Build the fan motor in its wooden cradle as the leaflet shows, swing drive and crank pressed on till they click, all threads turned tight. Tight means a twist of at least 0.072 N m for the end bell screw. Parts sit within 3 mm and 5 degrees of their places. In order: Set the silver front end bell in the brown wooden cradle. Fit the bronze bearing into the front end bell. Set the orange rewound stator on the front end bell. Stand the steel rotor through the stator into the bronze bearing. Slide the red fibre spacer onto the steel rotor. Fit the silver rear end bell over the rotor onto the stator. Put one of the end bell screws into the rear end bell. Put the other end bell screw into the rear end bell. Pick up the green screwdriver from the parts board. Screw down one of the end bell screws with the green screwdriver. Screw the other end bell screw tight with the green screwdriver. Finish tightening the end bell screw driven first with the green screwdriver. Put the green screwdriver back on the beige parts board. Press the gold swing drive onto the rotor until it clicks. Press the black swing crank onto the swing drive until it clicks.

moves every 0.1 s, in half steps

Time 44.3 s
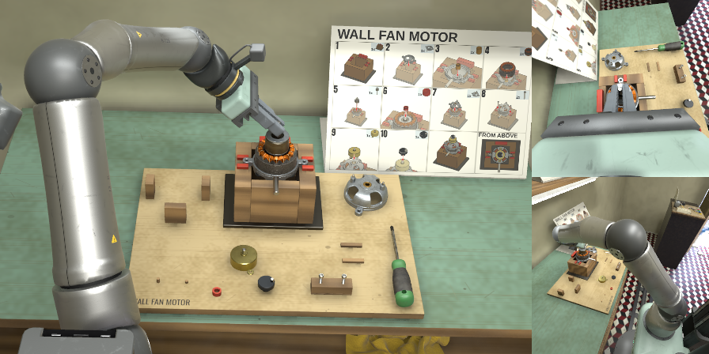C541 R517748569570571501501501400007e439671494

R500530500
R500528500
R499522498
R499518498
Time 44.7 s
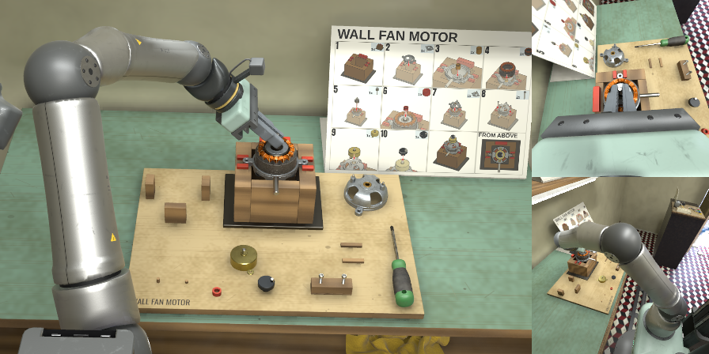C541 R517755569570571501501501400007e438673497

R500514500
R500508500
hold
hold
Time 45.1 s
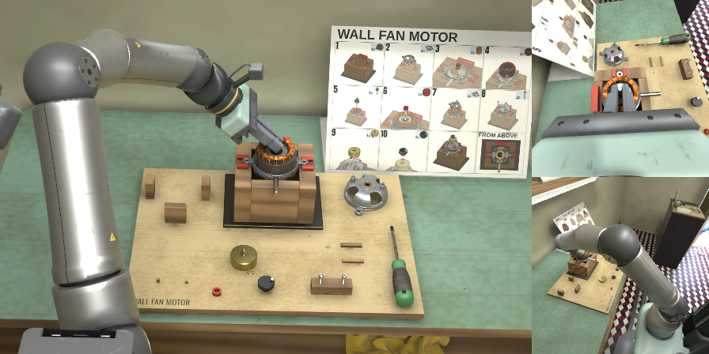C541 R517758569570571501501501400007e438674498

R500504500500500500517
hold
hold
hold
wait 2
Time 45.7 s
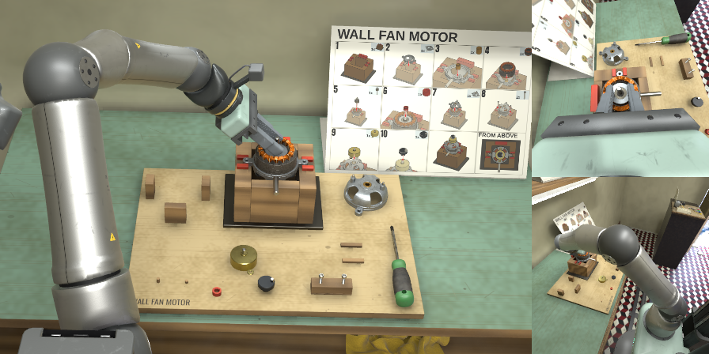C541 R517758569570571501501501400024e438674498

R500474500
R497450497498498501512
R493446485492492506500
R490458472486486512500
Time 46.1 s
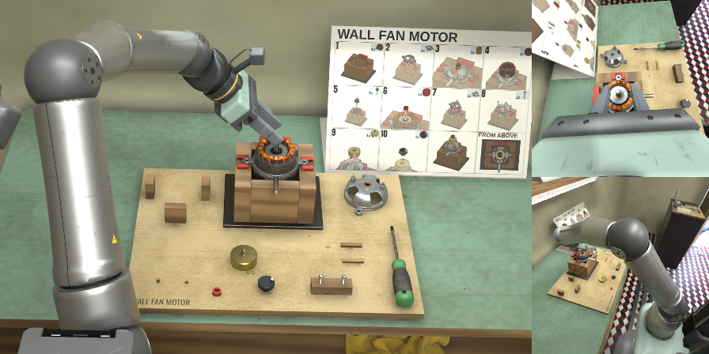C541 R516749567568573501505497400036e440670493

R485484460483482514500
R480508457482478515500
R478522456480476517500
R480528454480474517500
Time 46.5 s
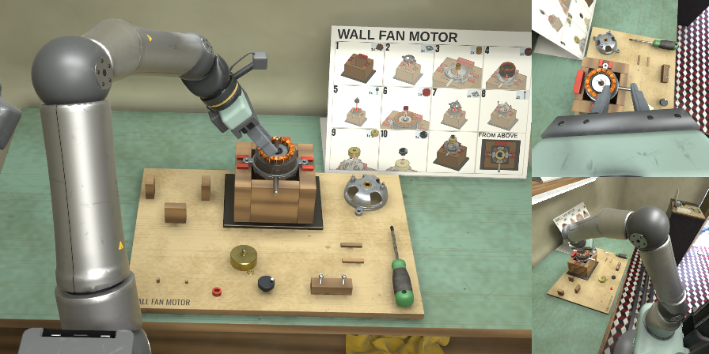C541 R512751557558581501523485404036e445662483

R481530456483474517500
R480532454483476517500
R480532454483474517500
R478534456484472519500
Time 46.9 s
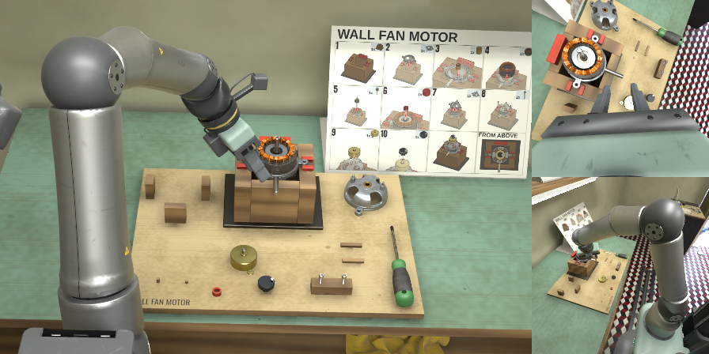C541 R508757548549587501542478412036e450658476

R480534454487474519500
R480532454486474517500
R478532456486472517500
R480532454489472517500
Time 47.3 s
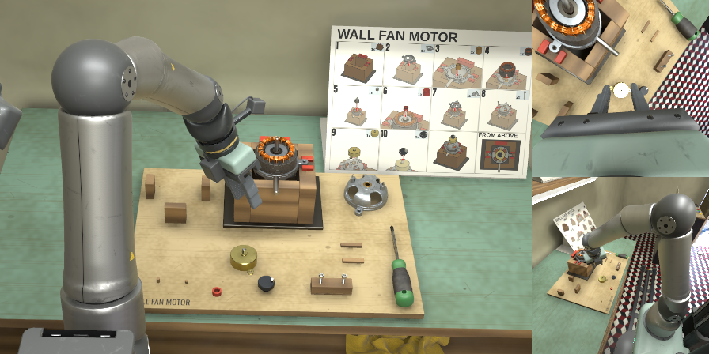C541 R503765537535594500565476428036e454656471

R480532454491472518500
R478532456491470518500
R478532456491470518500
R481530456491470518500
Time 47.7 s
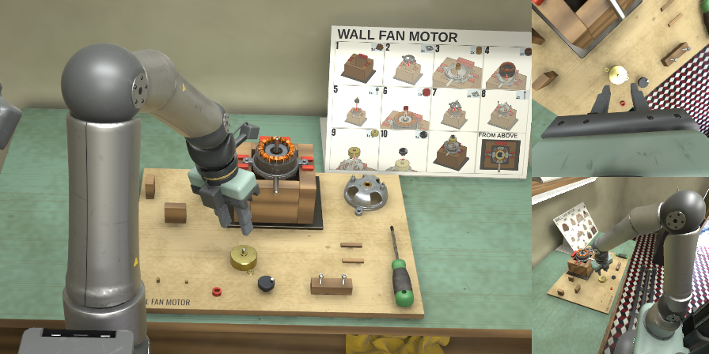C541 R498773527522598501582482446036e458654466

R480532454491470518500
R478532456494470518500
R480530454497470518500
R481530456497470518500
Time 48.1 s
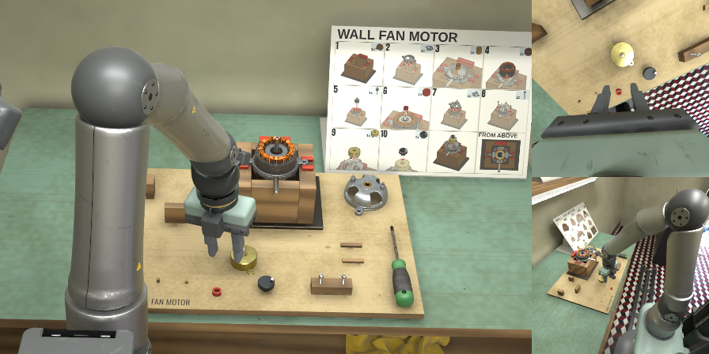C541 R494779517508600501594492467036e462653463

R481534459497472515500
R483536464497474513500
R489528478499484508500
R495520491500494506500
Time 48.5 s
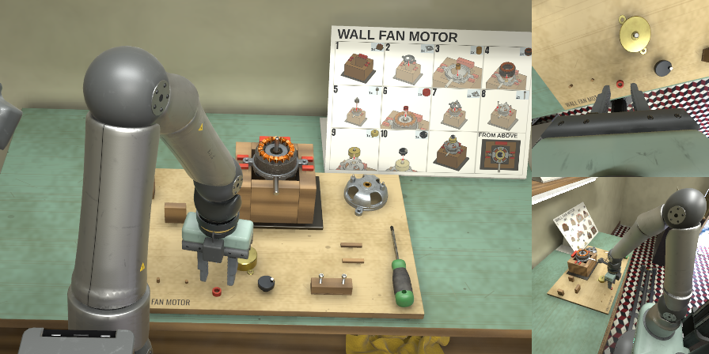C541 R491786510501600500598499482036e465654464

R497510497
hold
hold
hold
R502514499
